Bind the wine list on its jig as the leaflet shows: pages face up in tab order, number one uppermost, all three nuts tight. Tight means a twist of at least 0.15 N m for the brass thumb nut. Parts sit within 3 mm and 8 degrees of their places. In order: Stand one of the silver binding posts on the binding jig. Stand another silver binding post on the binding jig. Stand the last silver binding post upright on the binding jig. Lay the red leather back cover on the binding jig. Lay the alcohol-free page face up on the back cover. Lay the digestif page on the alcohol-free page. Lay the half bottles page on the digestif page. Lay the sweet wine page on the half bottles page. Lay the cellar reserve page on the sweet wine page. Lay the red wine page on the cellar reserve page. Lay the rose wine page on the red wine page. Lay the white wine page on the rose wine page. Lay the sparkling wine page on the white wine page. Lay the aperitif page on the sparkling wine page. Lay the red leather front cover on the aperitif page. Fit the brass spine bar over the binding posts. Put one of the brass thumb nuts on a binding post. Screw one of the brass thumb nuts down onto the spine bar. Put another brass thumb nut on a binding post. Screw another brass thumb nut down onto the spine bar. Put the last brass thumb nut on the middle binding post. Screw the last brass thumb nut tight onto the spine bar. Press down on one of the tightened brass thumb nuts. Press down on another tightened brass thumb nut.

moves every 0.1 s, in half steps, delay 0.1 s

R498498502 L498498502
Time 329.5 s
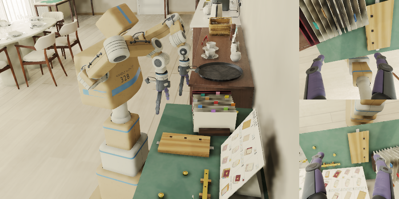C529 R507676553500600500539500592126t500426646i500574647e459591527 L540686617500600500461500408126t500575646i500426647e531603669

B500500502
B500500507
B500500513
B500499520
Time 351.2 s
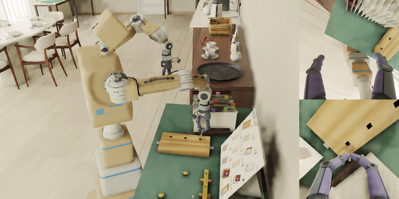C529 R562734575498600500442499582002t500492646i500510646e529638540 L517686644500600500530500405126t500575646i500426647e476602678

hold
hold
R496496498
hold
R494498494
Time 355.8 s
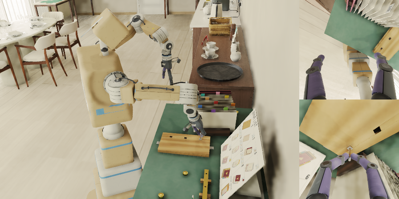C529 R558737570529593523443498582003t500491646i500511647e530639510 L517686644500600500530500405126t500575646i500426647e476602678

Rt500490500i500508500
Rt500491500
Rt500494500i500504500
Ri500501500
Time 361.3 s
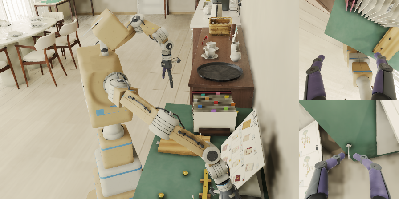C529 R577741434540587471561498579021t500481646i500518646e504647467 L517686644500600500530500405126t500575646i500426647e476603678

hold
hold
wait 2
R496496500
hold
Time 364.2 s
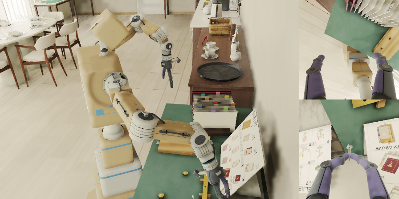C529 R562723447540588474544506590001t500492646i500510646e485640454 L517686644500600500530500405126t500575646i500426647e476603678

R448502580493450521500
R455502592493448521500
R461504597493450519500
R467502603495452516500
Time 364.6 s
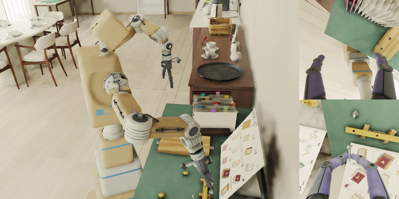C529 R551723464535592482508516598001t500492646i500510646e482640453 L517686644500600500530500405126t500575646i500426647e476603678

R472502606497454514500
R478502610497454512500
R482502612497454512500
R484502609497454512500e573490543
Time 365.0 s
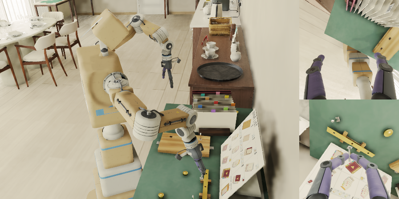C529 R546724486531595490473519594001t500492646i500510646e490639457 L517686644500600500530500405126t500575646i500426647e476603678

R486502611499450510500e572486549
R486502609499448510500e566490553
R484502609499448508500e566496557
R486500607501450508500e561496562
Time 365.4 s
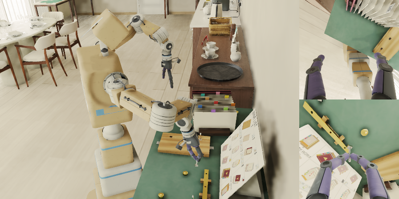C529 R544726510525597498440518578001t500492646i500510646e505637467 L517686644500600500530500405126t500575646i500426647e476603678

R486500607500450506500e559496566
R486500607500450504500
R486502607502450504500
R486502605502450504500
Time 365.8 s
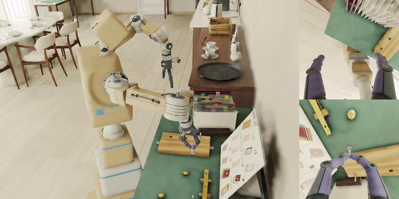C529 R541726533521598506415515550001t500492646i500510646e518636481 L517686644500600500530500405126t500575646i500426647e476602678

R488500607504448502500
R486500609504448500500
R486502609504448500500e530502578
R487504601504450500500e521504575
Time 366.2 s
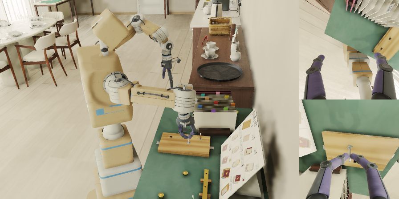C529 R539728556515598514402513514001t500492646i500510646e527638498 L517686644500600500530500405126t500575646i500426647e476602678

R489508593506454498500e515508567
R489522567506468498500
R492536531
R497526508502498498500
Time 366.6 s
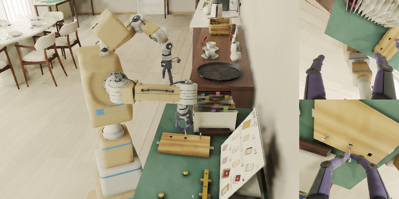C529 R536731575509597521402513483001t500492646i500510646e530639512 L517686644500600500530500405126t500575646i500426647e476603678

R498508500
hold
R498496500500500500500
R498496500
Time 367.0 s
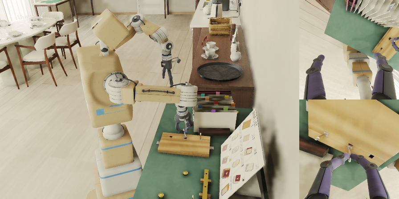C529 R536734577510597522403514482001t500492646i500510646e530642513 L517686644500600500530500405126t500575646i500426647e476603678

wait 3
R498498500
R498498498
hold
R498498500
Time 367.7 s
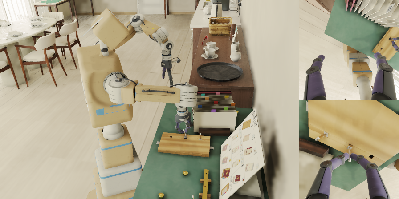C529 R536735576510597522403514482001t500492646i500510646e530642513 L517686644500600500530500405126t500575646i500426647e476603678

hold
hold
R498502506498500502500
R499508510496502502500
R499508508
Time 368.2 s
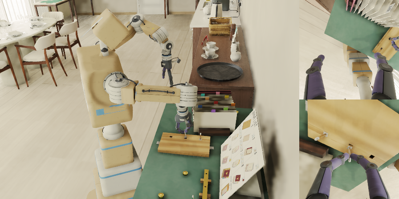C529 R537735577509597521402513482001t500492646i500510646e530643514 L517686644500600500530500405126t500575646i500426647e476603678

R498504504
R498500504
R498498504
R496498504
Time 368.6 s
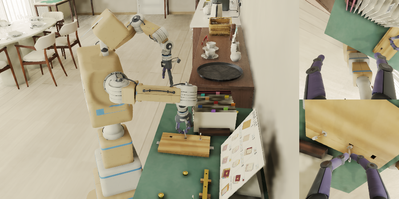C529 R537737578509598520402512483001t500492646i500510646e530644516 L517686644500600500530500405126t500575646i500426647e476603678

R494498504502500502500
hold
R494496500504500502500
R494496498506500504500
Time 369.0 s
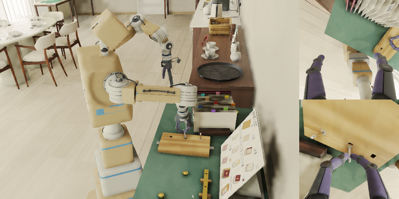C529 R536737579508597521402511483001t500492646i500510646e530644516 L517686644500600500530500405126t500575646i500426647e476603678

R498498496508500505500
R500498496511500507500
R502498496513500507500
R502498496513500507500
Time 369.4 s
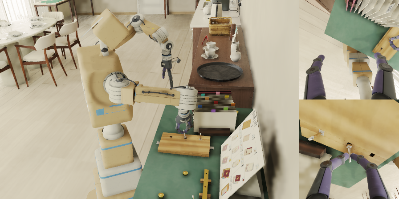C529 R536737578503596528402508484001t500492646i500510646e530645511 L517686644500600500530500405126t500575646i500426647e476603678

R500498496511500507500
R500498496511500507500
R500498496513500507500
R500498496513500507500
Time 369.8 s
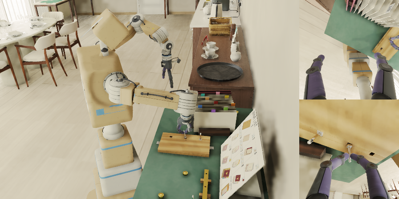C529 R537737578499593535401504484001t500492646i500510646e528647505 L517686644500600500530500405126t500575646i500426647e476603678

R502498496511500507500
R502498496511500507500
R500498496513500507500
R500500496513500507500
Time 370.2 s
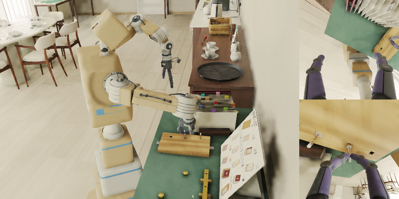C529 R537737577494590543401500484001t500492646i500510646e527648501 L517686644500600500530500405126t500575646i500426647e476603678

R502500496511500507500
R502500496511500507500
R500500494510500505500
R498498498506500504500
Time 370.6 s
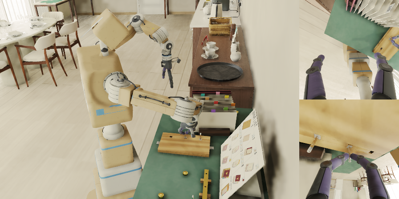C529 R538738576489586550401496484001t500492646i500510646e525650497 L517686644500600500530500405126t500575646i500426647e476603678

hold
hold
hold
Rt500503499i500495498
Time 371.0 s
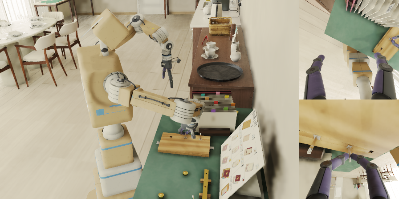C529 R538738576488585552401496484001t500492646i500510646e525651496 L517686644500600500530500405126t500575646i500426647e476603678

Rt500499500i500499500
Rt500498500i500502500
Rt500496500i500504500
Rt500491500i500509500
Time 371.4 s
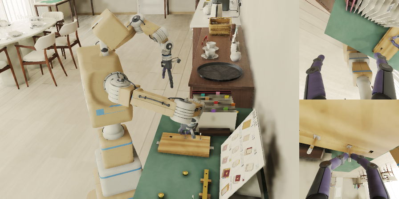C529 R538738576488585552401496484005t500490646i500511647e525651496 L517686644500600500530500405126t500575646i500426647e476603678

Ri500507500
Ri500504500
hold
hold
hold
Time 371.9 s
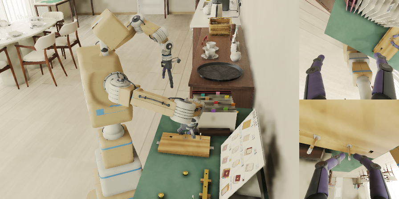C529 R538738576488585552401496484020t500481646i500518647e525651496 L517686644500600500530500405126t500575646i500426647e476603678

R498486500
R498466500
R498448500
R496434502
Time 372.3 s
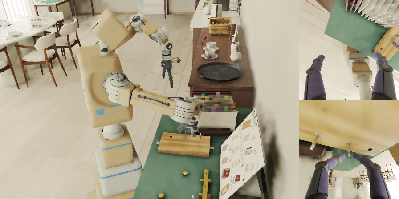C529 R538733575488585552401496484020t500481646i500518647e524650495 L517686644500600500530500405126t500575646i500426647e476603678

R496434502
R496444502
R498460502
R498482500
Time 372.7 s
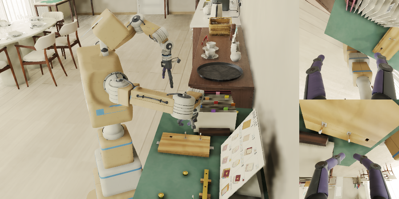C529 R538721576488585552401496484020t500481646i500518647e524643492 L517686644500600500530500405126t500575646i500426647e476603678

hold
hold
R496496502 L496496500
R496486502e500504502 L496486500e504498500
R498468502e496508500 L496470502e508488501
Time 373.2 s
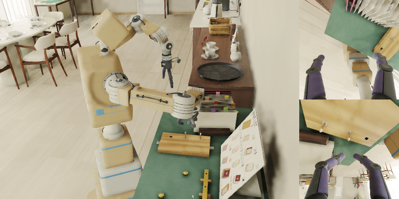C529 R538720576488585552401496484020t500481646i500518647e524642492 L517686644500600500530500405126t500575646i500426647e476603678

R498458500e494504500 L496458502e508478503
R496458500e494500504 L496458500e508476501
R496464502e494504506 L496466500e510484499
R496480502e494514506 L496482502e508498499
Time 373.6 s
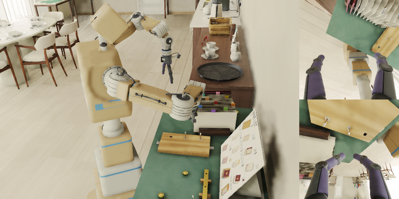C529 R538712576488585552401496484020t500481646i500518647e523643491 L517678644500600500530500405126t500575646i500426647e477598679

Re498516506 L496494502e506506500
hold
hold
hold
R496500474496508504500
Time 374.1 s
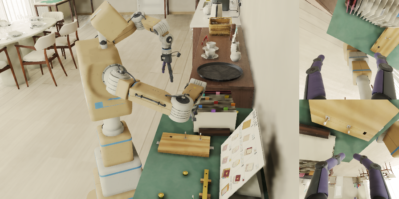C529 R538710576488585552401496484020t500481646i500518647e522645492 L517677644500600500530500405126t500575646i500426647e478598679

R496506446491518509500
R496510420485526511500
R495512404481532513500
R494512396481534513500
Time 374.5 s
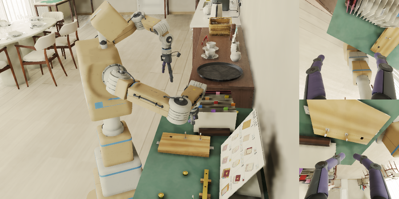C529 R538712565489587548401490496020t500481646i500518647e519644486 L517676644500600500530500405126t500575646i500426647e478598679

R494512396481536513500
R495512398481536513500
R494514396481538511500
R495512398481536509500
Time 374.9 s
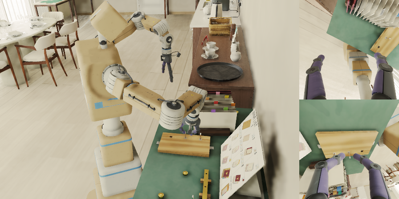C529 R537716543492592538405481524020t500481646i500518647e511641474 L517676644500600500530500405126t500575646i500426647e478598679

R494512396481538509500
R495514398481538509500
R495514398482536507500
R496512396482538505500
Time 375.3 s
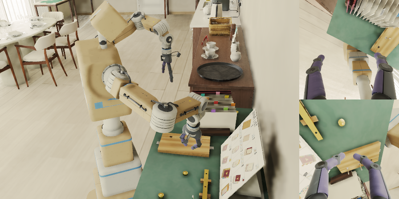C529 R537719520494596528417480552020t500481646i500518647e503638466 L517676644500600500530500405126t500575646i500426647e478598679

R496512396482540505500
R494512396482540503500
R494514396482538503500
R494514396482538501500
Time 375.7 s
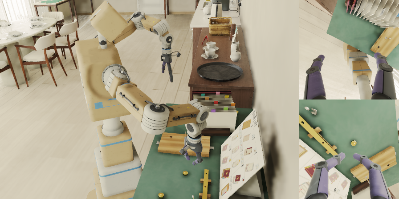C529 R536723497496598517436484576020t500481646i500518647e495635460 L517676644500600500530500405126t500575646i500426647e478598679

R494514396482540499500
R495514400484538499500
R495518406486534499500
R497524434488524497500
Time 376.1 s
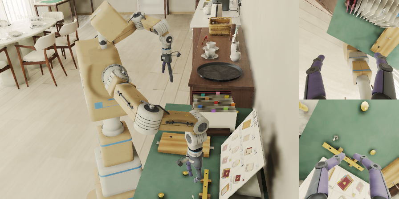C529 R536727475499600506461494592020t500481646i500518647e490633457 L517676644500600500530500405126t500575646i500426647e478598679

R497530460492518497500
R497520484496510498500
hold
hold
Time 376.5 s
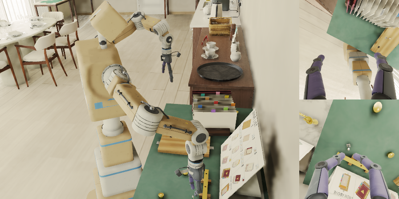C529 R535732464500600501474499597020t500481646i500518647e489634457 L517676644500600500530500405126t500575646i500426647e478598679

hold
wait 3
R496496504
hold
hold
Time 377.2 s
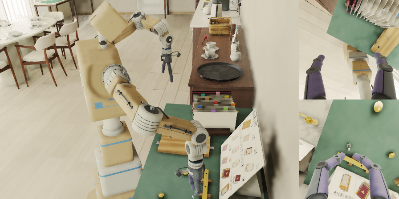C529 R535732464500600500474500597020t500481646i500518647e489634457 L517676644500600500530500405126t500575646i500426647e478598679

R498496502
hold
R496500500500484500500
R494504498500454500500
R492508499498432500500
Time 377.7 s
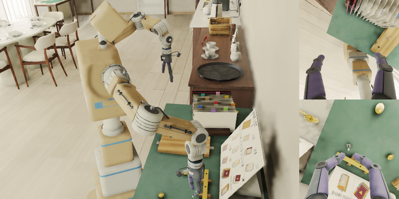C529 R535733464500600500465500594020t500481646i500518647e489634457 L517676644500600500530500405126t500575646i500426647e478598679

R492510499498424500500
R492514499500422500500
R492518497500420500500
R492522497500428500500
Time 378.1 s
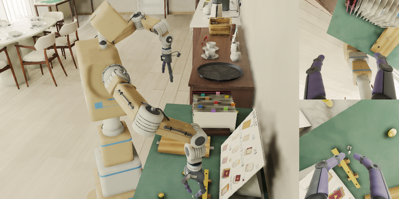C529 R534736464500600500421500561020t500481646i500518647e490635457 L517676644500600500530500405126t500575646i500426647e478598679

R496528500500440500500
R496524502500458498500
R496512502500480498500
hold
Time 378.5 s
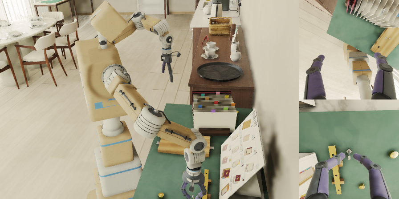C529 R534742463500600500404500526020t500481646i500518647e491638458 L517676644500600500530500405126t500575646i500426647e478598679

hold
hold
Rt500506500i500495500
R498496500
Rt500506500i500495500
